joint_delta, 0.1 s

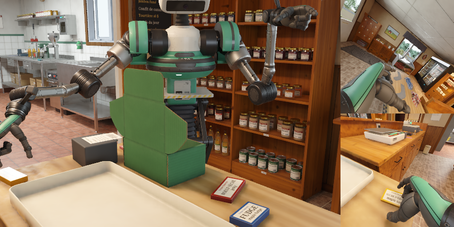R joints 34 45 5 54 48 -52 25, 589 -594 57, 36 36 -86, 69 -73 -2, 50, tips 15 2 124, 15 91 125, 6 43 74, -10 40 66, -22 39 59. L joints 38 18 9 130 16 -83 82, 531 273 462, 81 -54 -23, -58 -81 -12, 72, tips 15 12 123, 16 -105 124, 6 -44 74, -10 -40 66, -21 -39 60. Torso joints 333. Base. Camera 1567 -266 403, -97 13 -22, 13 99 0

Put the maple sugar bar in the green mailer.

R545485484418502538449501i500500500m500500500r500500500l500500500 L500500501501501500500499t500500500i500500500m500500500r500500501l500500500 B500500500
